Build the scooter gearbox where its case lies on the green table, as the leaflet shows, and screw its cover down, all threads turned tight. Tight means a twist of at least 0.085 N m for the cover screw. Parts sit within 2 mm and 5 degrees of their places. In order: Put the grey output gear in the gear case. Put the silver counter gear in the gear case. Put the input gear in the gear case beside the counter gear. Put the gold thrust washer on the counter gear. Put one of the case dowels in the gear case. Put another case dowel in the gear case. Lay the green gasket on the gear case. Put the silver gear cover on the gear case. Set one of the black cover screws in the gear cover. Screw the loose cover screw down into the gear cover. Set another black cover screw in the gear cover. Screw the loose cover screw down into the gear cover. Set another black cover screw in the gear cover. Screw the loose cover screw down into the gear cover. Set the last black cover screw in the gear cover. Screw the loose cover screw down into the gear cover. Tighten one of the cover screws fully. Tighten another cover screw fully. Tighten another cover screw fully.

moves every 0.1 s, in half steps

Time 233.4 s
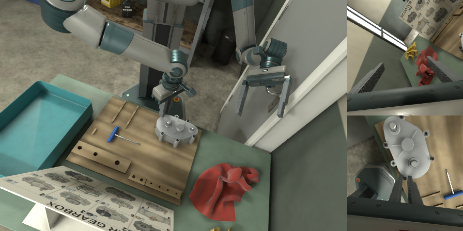C553 R520673378500600500434500425015e441577384 L593623350473536411442568545128e623650477

R498498502500340500500
R498498502500340500500
R496498503500342500500
R498496500500342500500e509470494
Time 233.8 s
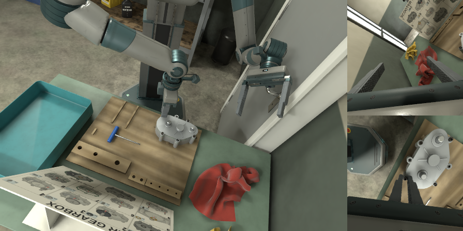C553 R520673378499600500516500401015e442572383 L593623350473536411442568545128e623650478

R498498502502342500500
R498498502502340500500
R498498502502340500500
R498498502500340500500e512480498
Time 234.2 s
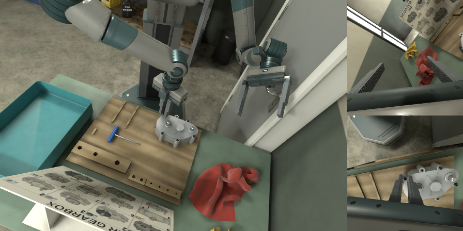C553 R520673378499600500586501449015e444568382 L593623350473536411442568545128e623650477

R498498502500344500500
R498498502500346500500
R498498502500348500500
R498498500500352500500e512484498
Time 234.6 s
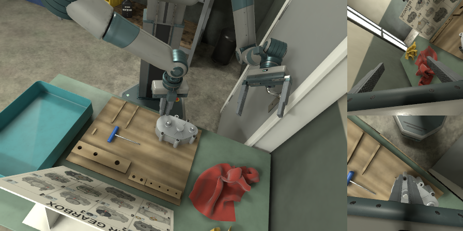C553 R520673378500600500595500531015e446565382 L593623351473536411442568545128e623650478

R496498501500386500500
R498498500500430500500
hold
hold
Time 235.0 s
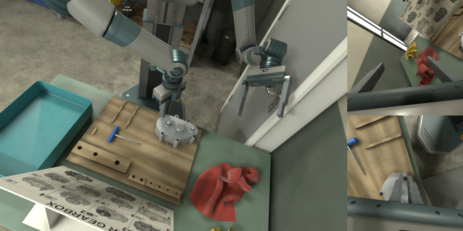C553 R520673378500600500569500573015e446563382 L593623350473536411442568545128e623650478

hold
hold
R498498502500546500485
R498498502500594500500
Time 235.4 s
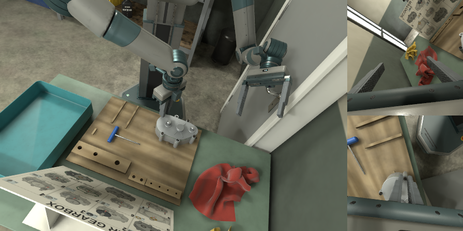C553 R520673378500600500570500571008e447563382 L593623350473536411442568545128e623650478

R496498503500632498500e492516501
R496498503500646498500
R498498502500650500500
R498498502500652500500
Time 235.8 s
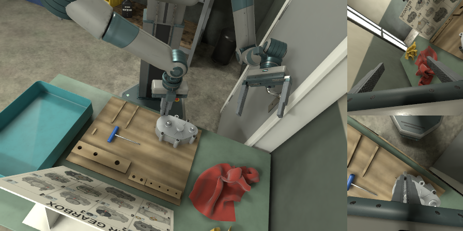C553 R520673378500600500599500515008e445566382 L593623350473536411442568545128e623650477

R498498502500654500500
R498498502500656500500e494524503
R498498502500658500500
R498498502500658500500
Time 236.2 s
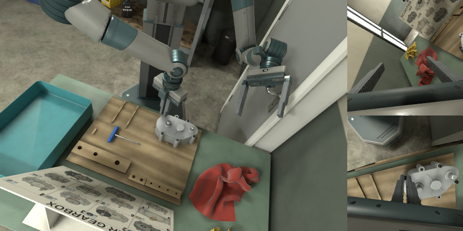C553 R520673378499600500569500428008e444570382 L593623350473536411442568545128e623650477

R498498502500660500500
R498498502500660500500e489522504
R498498502500660500500
R498498502500660500500
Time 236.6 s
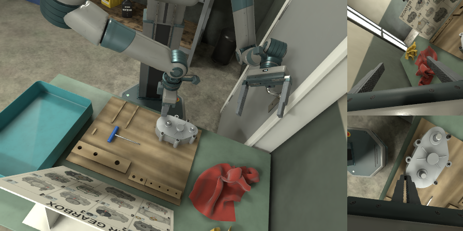C553 R520673378500600500489500401008e442573383 L593623350473536411442568545128e623650477

R498498502500658500500
R498498502500658500500
R498498502500658500500e491530508
R498498502498660500500
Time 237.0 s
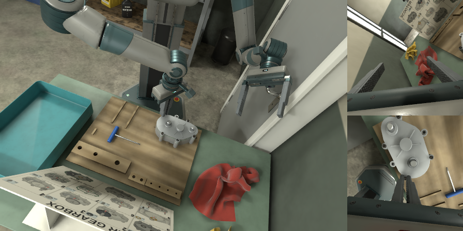C553 R520673378500600501423500436008e440578384 L593623350473536411442568545128e623650477

R498498502498660500500
R498498502500660500500
R498498502500660500500e492534510
R498498502500660500500
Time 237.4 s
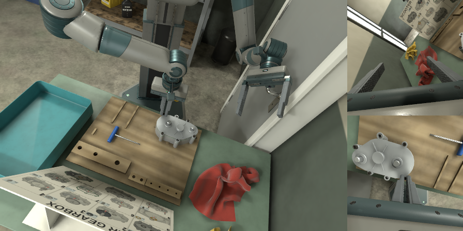C553 R520673378500600500404500528008e438584386 L593623350473536411442568545128e623650478

R498498502500660500500
R498498502500658500500e494536511
R498498502500624500500
R498498502500576500500
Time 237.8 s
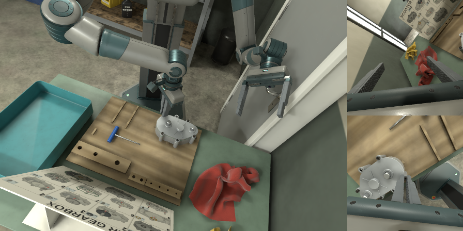C553 R520673378500600500458500591007e437589387 L593623350473536411442568545128e623650477

R498498502500534500500
hold
hold
hold
